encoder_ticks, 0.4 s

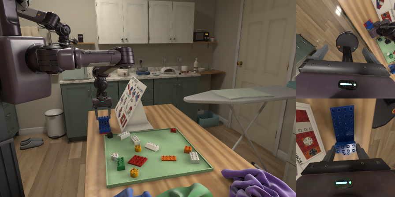R joints 90 38 -109 107 -72 -5 114, 426 -142 61, 0 0 -100, -71 71 0, 63. L joints 163 19 -128 119 -48 55 -172, 370 67 369, 0 0 -100, 0 -100 0, 110. Torso joints 740. Base. Camera -440 -956 497, 84 48 -27, 49 -87 -1
3076,2475,809,3270,1227,1986,3344,63,3903,2265,596,3401,1498,2678,87,110,740,0,0,2048

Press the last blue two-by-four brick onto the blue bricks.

3067,2469,806,3258,1236,1979,3338,54,3902,2265,595,3401,1498,2678,86,110,740,0,0,2048
